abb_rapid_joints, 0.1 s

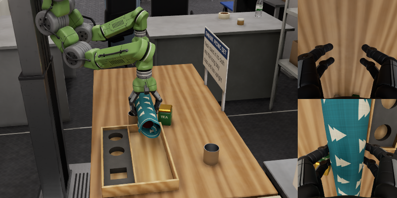R joints 31 -29 56 80 128 137 -85, 366 -369 127, 0 0 -100, -100 -4 0, 64, tips 18 -40 146, 18 40 146, -18 40 147, -18 -40 146. L joints -4 -23 39 96 120 147 -56, 393 175 126, 0 0 -100, 100 0 0, 63, tips 18 39 147, 18 -40 147, -18 -40 147, -18 40 147. Torso joints 815. Base. Camera 269 -1606 806, 8 89 -45, 99 -10 -2
T_ROB_R: MoveAbsJ [31.1,-28.6,56.5,79.6,128.4,136.8,-85.1], vmax, fine, tool0;
T_ROB_R: g_MoveTo 63.9;
T_ROB_R: Set_thumb [18.1,-39.8,146.3];
T_ROB_R: Set_index [18.4,40.2,146.1];
T_ROB_R: Set_middle [-18.4,39.9,146.7];
T_ROB_R: Set_ring [-18.4,-39.7,146.4];
T_ROB_L: MoveAbsJ [-4.2,-22.6,38.8,96.3,120.1,147.4,-55.6], vmax, fine, tool0;
T_ROB_L: g_MoveTo 63.3;
T_ROB_L: Set_thumb [18.3,39.4,146.5];
T_ROB_L: Set_index [18.4,-39.8,146.6];
T_ROB_L: Set_middle [-18.4,-39.7,146.5];
T_ROB_L: Set_ring [-18.4,39.8,146.5];
Set_torso [814.6];
Set_base [0.0,0.0,0.0];

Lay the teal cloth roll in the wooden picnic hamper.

T_ROB_R: MoveAbsJ [31.2,-28.6,56.7,79.5,128.3,137.0,-85.3], vmax, fine, tool0;
T_ROB_R: g_MoveTo 48.9;
T_ROB_R: Set_thumb [18.2,-9.6,137.8];
T_ROB_R: Set_index [18.4,-5.3,130.5];
T_ROB_R: Set_middle [-18.4,-5.4,131.0];
T_ROB_R: Set_ring [-18.4,3.7,131.7];
T_ROB_L: g_MoveTo 63.0;
T_ROB_L: Set_thumb [18.3,40.0,146.8];
T_ROB_L: Set_index [18.4,-40.1,146.3];
T_ROB_L: Set_middle [-18.4,-39.3,146.5];
T_ROB_L: Set_ring [-18.4,39.7,146.6];
Set_base [0.0,-6.1,0.0];
